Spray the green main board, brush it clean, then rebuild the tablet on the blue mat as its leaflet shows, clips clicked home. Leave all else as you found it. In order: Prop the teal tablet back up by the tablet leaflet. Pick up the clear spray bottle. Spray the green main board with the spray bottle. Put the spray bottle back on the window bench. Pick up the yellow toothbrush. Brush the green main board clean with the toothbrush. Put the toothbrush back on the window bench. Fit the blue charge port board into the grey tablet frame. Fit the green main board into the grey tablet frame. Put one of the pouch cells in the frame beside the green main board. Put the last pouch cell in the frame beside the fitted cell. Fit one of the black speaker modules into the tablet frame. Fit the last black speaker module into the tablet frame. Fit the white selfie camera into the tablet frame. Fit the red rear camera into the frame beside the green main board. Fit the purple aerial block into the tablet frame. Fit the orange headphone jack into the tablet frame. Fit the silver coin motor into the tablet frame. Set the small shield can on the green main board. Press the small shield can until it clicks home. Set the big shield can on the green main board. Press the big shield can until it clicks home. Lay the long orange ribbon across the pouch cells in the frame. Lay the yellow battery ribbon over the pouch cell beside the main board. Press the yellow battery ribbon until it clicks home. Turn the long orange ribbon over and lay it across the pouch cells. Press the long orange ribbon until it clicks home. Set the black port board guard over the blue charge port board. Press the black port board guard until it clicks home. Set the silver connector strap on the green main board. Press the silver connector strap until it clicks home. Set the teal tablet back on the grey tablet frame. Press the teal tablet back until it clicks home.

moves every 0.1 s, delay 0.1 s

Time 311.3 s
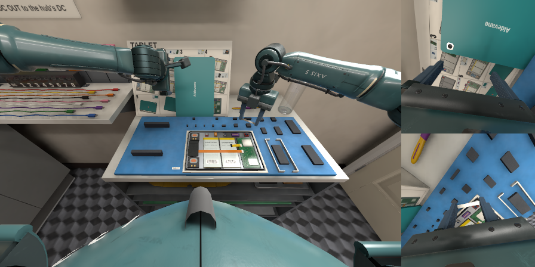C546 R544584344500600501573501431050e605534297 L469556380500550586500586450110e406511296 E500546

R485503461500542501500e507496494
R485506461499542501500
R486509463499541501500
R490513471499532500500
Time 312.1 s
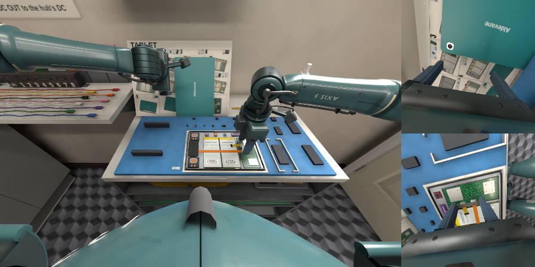C546 R536590322500600500501500400050e607535295 L469556380500550586500586450110e406511296 E500546

hold
R500500500
hold
R500502500
R500506500
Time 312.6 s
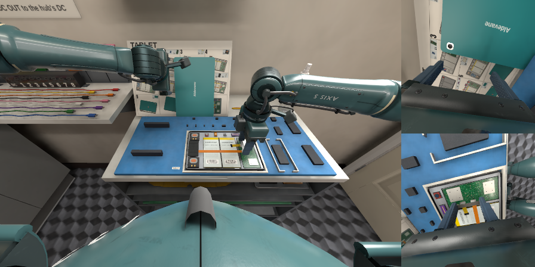C546 R536591322500600500501500400050e607535295 L469556380500550586500586450110e406511296 E500546

R500508500500501501500
R500506500
R500504500
hold
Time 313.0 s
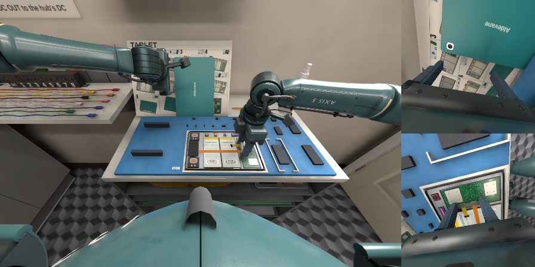C546 R536593322499600500500500400050e608536295 L469556380500550586500586450110e406511296 E500546

hold
R500500500500500500510
R500500500500500500505
hold
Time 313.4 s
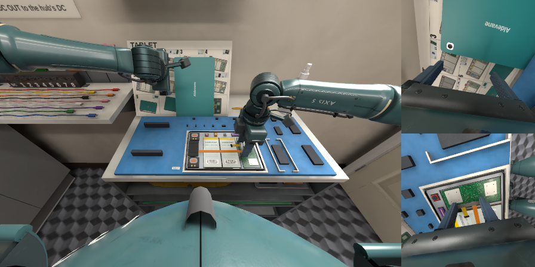C546 R536593322499600500500500400055e608536295 L469556380500550586500586450110e406511296 E500546

hold
hold
R500496500
R500492500
R499492500500500499500
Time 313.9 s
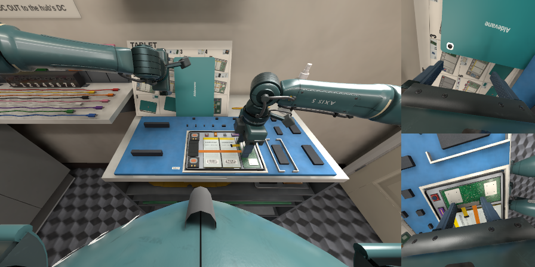C546 R536593322499600500500500400055e608536295 L469556380500550586500586450110e406511296 E500546

hold
hold
R500500500
R500500500500500500460
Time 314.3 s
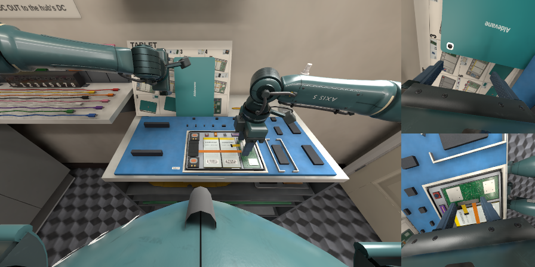C546 R536591322500600500500500400055e607535296 L469556380500550586500586450110e406511296 E500546

R500500500500500500460
R500500500500500500460
R500500500500500500460
hold
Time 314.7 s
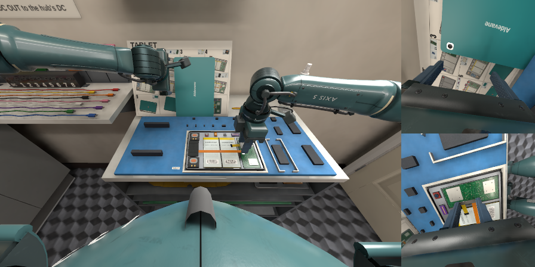C546 R536591322500600500500500400027e607535296 L469556380500550586500586450110e406511296 E500546

hold
hold
hold
hold
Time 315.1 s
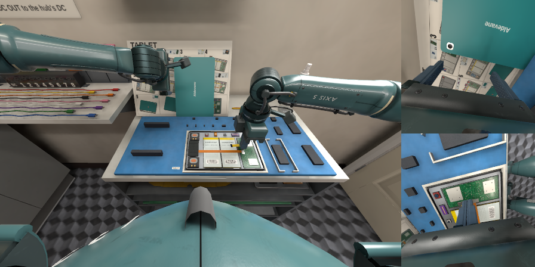C546 R536591322500600500500500400000e607535296 L469556380500550586500586450110e406511296 E500546

hold
R500503500
R500507500
R500508500
R500507500
